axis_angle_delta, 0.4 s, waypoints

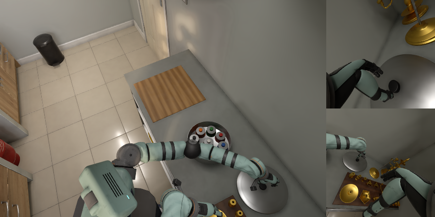R 404 20 367, 0 0 -100, 100 0 0, 81, tips 13 -10 103, 18 89 104, 3 90 105. L 728 215 84, 0 0 -100, -100 3 0, 49, tips 12 -9 105, 18 -70 105, 4 -70 105. Base. Camera 349 -117 1232, -12 55 -82, 99 9 -9

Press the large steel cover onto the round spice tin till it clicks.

right position: 0.0 0.0 0.0
left position: 0.2 0.0 -2.3; rotation: 0.10 -0.96 -0.25 0.2; gripper: 4.6; thumb: 0.0 -0.2 0.0; index: 0.0 0.3 0.0; middle: 0.0 0.3 0.0
base: 0.0 0.0 0.0
